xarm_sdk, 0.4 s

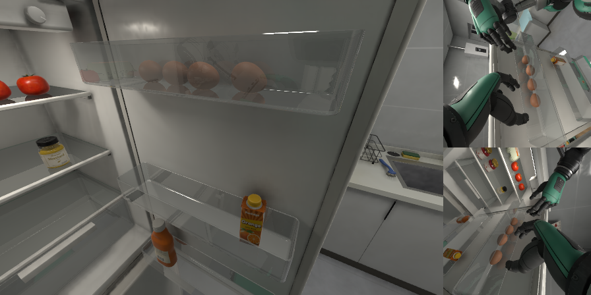R 300 6 1629, 47 -25 -85, 47 88 0, 63, tips 15 8 125, 23 86 125, 6 86 125, -10 40 66, -21 39 60. L 402 185 1630, 53 -7 -85, 14 99 0, 64, tips 15 -7 125, 23 -86 125, 6 -87 126, -10 -40 66, -22 -39 60. Base. Head 0 28. Camera 91 -1 1534, 88 0 -47, 0 -100 0
right.set_servo_cartesian([300.0, 5.7, 1628.8, -179.8, 32.0, 151.9])
right.set_gripper_position(561)
right.move_thumb(14.8, 7.6, 124.6)
right.move_index(23.5, 85.9, 125.5)
right.move_middle(6.2, 86.0, 125.3)
right.move_ring(-9.8, 40.2, 66.2)
right.move_little(-21.5, 39.0, 59.9)
left.set_servo_cartesian([401.6, 184.9, 1629.8, -179.8, 32.2, 172.2])
left.set_gripper_position(568)
left.move_thumb(15.0, -7.0, 124.5)
left.move_index(23.5, -85.9, 125.4)
left.move_middle(6.3, -86.5, 125.6)
left.move_ring(-10.0, -40.3, 66.1)
left.move_little(-21.7, -38.9, 59.8)
base.move(0.0, 0.0, 0.0)
head.move(0.0, 28.0)

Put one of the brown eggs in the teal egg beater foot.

right.set_servo_cartesian([337.7, -19.1, 1601.9, -185.4, 26.8, 141.6])
right.set_gripper_position(563)
right.move_thumb(14.9, 7.5, 124.6)
right.move_ring(-9.6, 40.2, 66.4)
right.move_little(-21.0, 39.0, 59.5)
left.set_servo_cartesian([441.1, 160.1, 1603.0, -188.7, 33.7, 163.9])
left.move_thumb(15.0, -7.9, 124.5)
left.move_index(23.6, -85.8, 125.3)
left.move_middle(6.3, -86.6, 125.5)
left.move_ring(-10.2, -40.7, 65.5)
left.move_little(-21.2, -38.9, 59.1)
base.move(-0.1, -0.1, 0.0)
